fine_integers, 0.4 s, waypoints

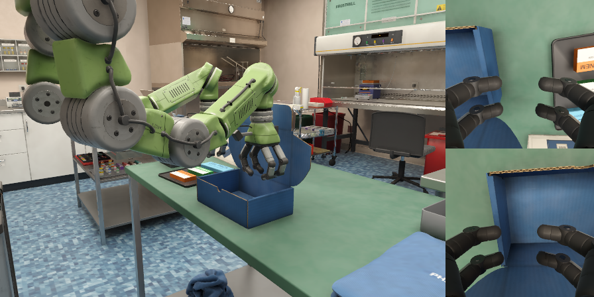R 524 -73 112, 0 -4 -100, -1 100 -4, 40, tips 18 -28 131, 18 28 130, -18 28 131, -18 -28 131. L 513 187 122, 0 0 -100, 5 100 0, 40, tips 18 28 131, 18 -28 131, -18 -28 131, -18 28 131. Base. Camera -34 -757 383, 52 83 -21, 84 -54 -1
52387,-7278,11216,-155,31364,-691,3951,1835,-2800,13102,1842,2751,13045,-1842,2802,13082,-1842,-2797,13103,51308,18736,12199,-821,-31396,-43,4003,1849,2814,13095,1842,-2789,13061,-1842,-2798,13084,-1842,2771,13085,0,0,0

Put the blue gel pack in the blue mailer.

52387,-7109,11174,-149,31366,-740,3974,1835,-2793,13102,1842,2762,13036,-1842,2813,13074,-1842,-2805,13094,51298,18892,12158,-821,-31391,11,4005,1849,2816,13119,1842,-2799,13053,-1842,-2808,13077,-1842,2778,13077,1312,3881,27
